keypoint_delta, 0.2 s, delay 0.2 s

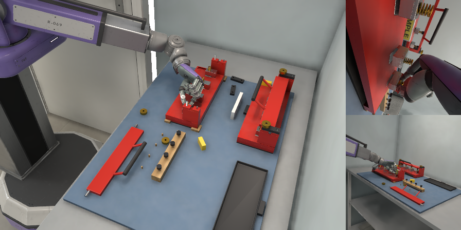R 53 743 834, -30 45 -84, 94 0 -33, 0, tips 15 38 121, 16 60 122, 6 33 80, -8 29 71, -17 30 63. Base. Camera 820, 0 69 72, 100 0 0

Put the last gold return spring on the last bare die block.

R500498501t501506498i501496499m500499497r500500497l501501499
